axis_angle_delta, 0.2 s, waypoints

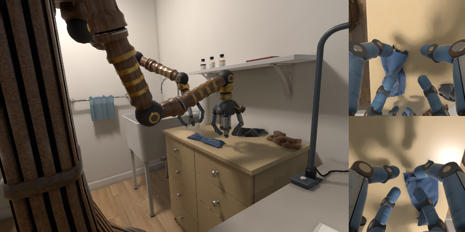R 672 -135 222, 8 6 -99, -64 77 -1, 43, tips 0 -32 179, 32 0 179, 0 31 179, -31 0 179. L 642 127 243, 13 -14 -98, 56 83 -4, 72, tips 0 46 179, 45 0 179, 0 -46 179, -46 0 179. Base. Camera 0 -781 494, 48 86 -18, 86 -50 -7

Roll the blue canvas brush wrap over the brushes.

right position: 0.1 1.1 -0.5; rotation: 0.40 0.11 0.91 0.3; gripper: 4.4; thumb: 0.0 0.0 0.0; index: 0.0 0.0 0.1; middle: 0.0 0.0 0.0; ring: -0.1 0.0 0.1
left position: 0.2 -0.1 -0.2; rotation: 0.10 0.08 -0.99 5.5; gripper: 7.3; thumb: 0.0 -0.1 0.0; index: 0.1 0.0 0.0; middle: 0.0 0.0 0.0; ring: -0.1 0.0 0.0
base: 0.1 0.0 0.0
